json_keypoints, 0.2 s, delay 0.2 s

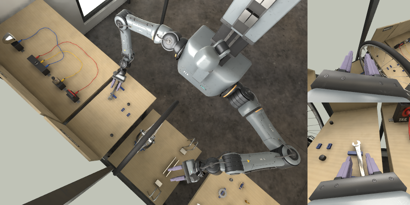R 356 -444 46, 80 20 -57, 24 -97 0, 42. L 580 219 500, 68 -47 -57, -57 -82 -1, 36. Base. Camera 649 12 1458, -28 -10 -95, -66 75 11
{"right": {"points": [260.8, -467.9, 115.0, 348.7, -414.2, 46.1, 363.7, -474.0, 46.2]}, "left": {"points": [499.0, 275.0, 568.0, 564.0, 195.7, 499.5, 596.2, 241.7, 499.8]}, "base": [0.0, 0.0, 0.000]}

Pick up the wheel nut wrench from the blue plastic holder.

{"right": {"points": [284.9, -426.4, 193.5, 370.2, -368.8, 124.6, 388.0, -427.9, 124.8]}, "left": {"points": [499.0, 274.8, 567.9, 563.9, 195.5, 499.4, 596.2, 241.6, 499.7]}}
